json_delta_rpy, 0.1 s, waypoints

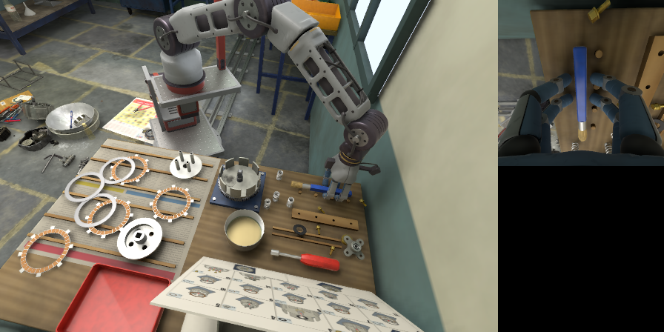R 969 270 15, 0 1 -100, 82 -58 0, 27, tips 18 -21 147, 18 21 146, -18 21 146, -18 -21 146. Camera 1223 -175 626, -56 31 -77, 43 90 5

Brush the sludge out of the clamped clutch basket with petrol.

{"arm": {"position": {"x": -0.3, "y": 0.8, "z": 0.0}, "grip": 0.18, "thumb": {"thumb_x": 0.0, "thumb_y": 4.1, "thumb_z": -1.0}, "index": {"index_x": 0.0, "index_y": -3.0, "index_z": 0.0}, "middle": {"middle_x": 0.0, "middle_y": -3.0, "middle_z": 0.0}, "ring": {"ring_x": 0.0, "ring_y": 3.0, "ring_z": 0.0}}}
